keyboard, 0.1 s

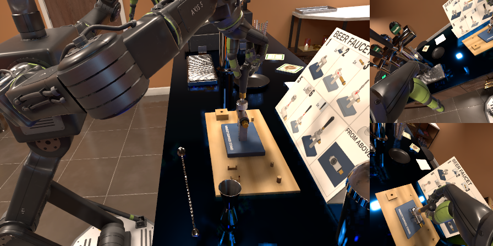R 127 239 615, 0 100 0, 85 1 53, 16, tips 15 32 124, 24 62 125, 6 64 125, -10 40 62, -21 39 56. L -153 156 999, 0 100 0, -99 0 -14, 96, tips 15 12 123, 21 -106 124, 4 -106 125, -13 -107 122, -28 -104 102. Base. Camera 1406, -4 53 85, 100 8 0

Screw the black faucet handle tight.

R> w1 e7 x15
